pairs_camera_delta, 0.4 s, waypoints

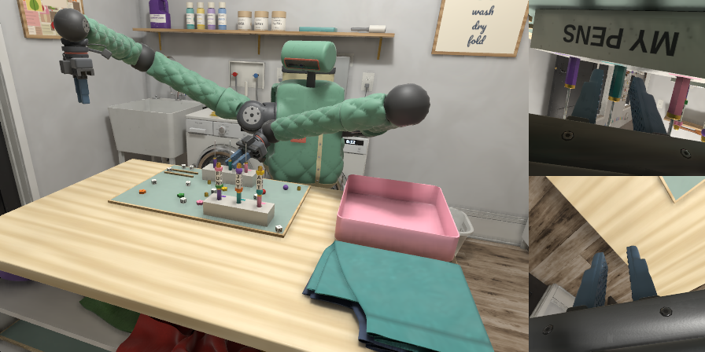R -555 -236 1036, -3 93 36, 71 27 -65, 23. L -113 -44 1186, -69 59 -41, 66 29 -69, 30. Camera 1322, 3 -93 -36

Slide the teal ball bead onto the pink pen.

R: position x=+0 y=-1 z=+0 | L: position x=+14 y=-111 z=-50 rotation rx=+16.6 ry=-3.2 rz=-12.9
